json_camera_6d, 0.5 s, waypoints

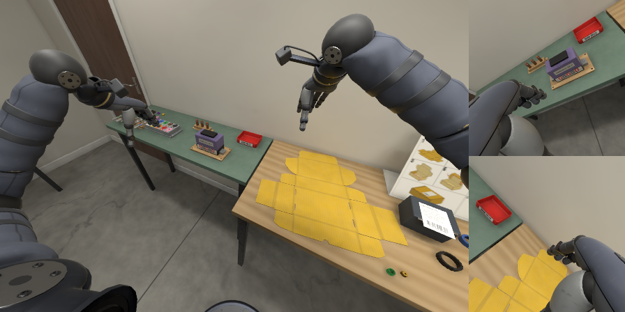R 206 -118 476, 0 75 66, 27 -63 73, 96, tips 15 -12 123, 21 106 124, 4 106 125, -13 107 122, -28 104 102. L -284 -74 495, 0 75 66, -27 63 -73, 96, tips 15 12 123, 21 -106 124, 4 -106 125, -12 -107 122, -28 -104 102. Base. Head 16 41. Camera 1469, 0 -75 -66
{"right": {"position": [0.206, -0.118, 0.476], "rotation": [-0.962, -0.180, 0.205, 0.273, -0.631, 0.726], "gripper": 0.096, "thumb": [0.015, -0.012, 0.123], "index": [0.021, 0.106, 0.124], "middle": [0.004, 0.106, 0.125], "ring": [-0.013, 0.107, 0.122], "little": [-0.028, 0.104, 0.102]}, "left": {"position": [-0.284, -0.074, 0.495], "rotation": [0.962, 0.179, -0.206, -0.273, 0.631, -0.726], "gripper": 0.096, "thumb": [0.015, 0.012, 0.123], "index": [0.021, -0.106, 0.124], "middle": [0.004, -0.106, 0.125], "ring": [-0.012, -0.107, 0.122], "little": [-0.028, -0.104, 0.102]}, "base": [0.000, 0.000, 0.000], "head": [0.276, 0.716]}

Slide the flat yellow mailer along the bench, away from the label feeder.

{"right": {"position": [0.205, -0.118, 0.476], "rotation": [-0.962, -0.179, 0.206, 0.273, -0.631, 0.726], "gripper": 0.096, "thumb": [0.015, -0.012, 0.123], "index": [0.021, 0.106, 0.124], "middle": [0.004, 0.106, 0.125], "ring": [-0.013, 0.107, 0.122], "little": [-0.028, 0.104, 0.102]}, "left": {"position": [-0.286, -0.074, 0.495], "rotation": [0.962, 0.179, -0.206, -0.273, 0.632, -0.725], "gripper": 0.096, "thumb": [0.015, 0.012, 0.123], "index": [0.021, -0.106, 0.124], "middle": [0.004, -0.106, 0.125], "ring": [-0.012, -0.107, 0.122], "little": [-0.028, -0.104, 0.102]}, "base": [-0.004, 0.000, -0.166], "head": [0.276, 0.716]}
